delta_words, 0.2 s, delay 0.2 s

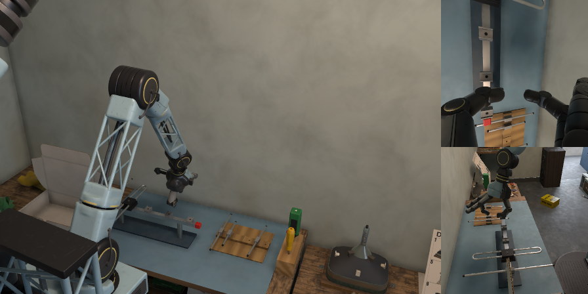R -160 1081 1586, -6 93 36, 34 -32 88, 34, tips 0 -30 158, 30 122 160, 0 27 160, -30 125 157. Camera 2048, 1 47 88, 100 -2 0

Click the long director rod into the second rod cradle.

R right 95 down 8 near 17 tipnear 2 cw 2 tipright 6t500499500i500504496m500501500r500500500
